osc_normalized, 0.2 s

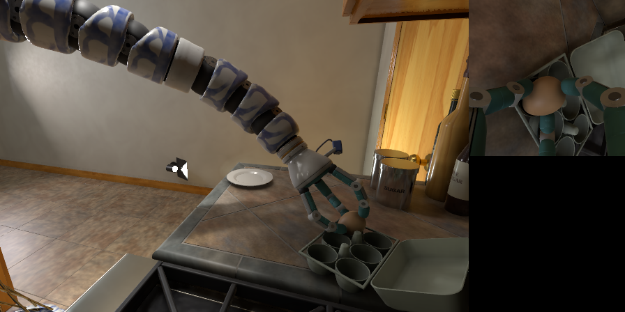R 869 -740 56, 33 -67 -67, -62 -69 38, 37, tips 0 -25 146, 23 13 146, -24 15 146. Camera 482 -1030 318, 43 85 -31, 89 -45 -1

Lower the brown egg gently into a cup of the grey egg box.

[-0.003, 0.000, 0.002, 0.000, 0.000, 0.000, 0.47, 0.003, -0.048, 0.013, 0.040, 0.025, 0.008, -0.056, 0.036, 0.016]
